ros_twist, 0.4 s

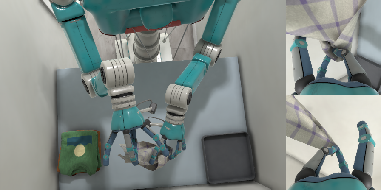R 557 -130 1346, 98 5 -18, 18 -16 97, 0, tips 0 6 120, 76 0 121, 0 9 127, -75 0 122. L 594 -28 1122, 87 -25 -43, -49 -58 -65, 0, tips 0 4 123, 80 0 120, 0 -9 123, -81 0 120. Base. Camera 482 -100 1932, -13 2 -99, 16 99 0

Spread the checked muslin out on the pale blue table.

right_twist: {linear: {x: 0.000, y: 0.000, z: 0.000}, angular: {x: 0.00, y: 0.00, z: 0.00}}
right_gripper: {position: 0.000}
right_thumb: {thumb_x: 0.000, thumb_y: 0.000, thumb_z: 0.000}
right_index: {index_x: 0.000, index_y: 0.000, index_z: 0.000}
right_middle: {middle_x: 0.000, middle_y: 0.000, middle_z: 0.000}
right_ring: {ring_x: 0.000, ring_y: 0.000, ring_z: 0.000}
left_twist: {linear: {x: 0.000, y: 0.000, z: 0.000}, angular: {x: 0.00, y: 0.00, z: 0.00}}
left_gripper: {position: 0.047}
left_thumb: {thumb_x: 0.000, thumb_y: 0.072, thumb_z: 0.017}
left_index: {index_x: 0.025, index_y: 0.000, index_z: -0.019}
left_middle: {middle_x: 0.000, middle_y: -0.071, middle_z: 0.026}
left_ring: {ring_x: -0.021, ring_y: 0.000, ring_z: -0.017}
cmd_vel: {linear: {x: 0.000, y: 0.000}, angular: {z: 0.000}}
